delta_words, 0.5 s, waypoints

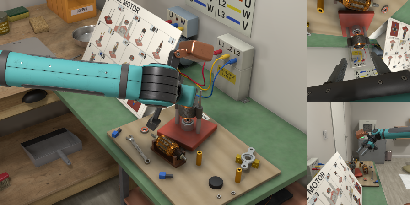R 72 665 993, 29 63 73, -93 0 36, 63. Camera 853, 0 56 83, 100 0 0

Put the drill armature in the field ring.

R left 14 down 53 near 33 tipnear 1 ccw 36
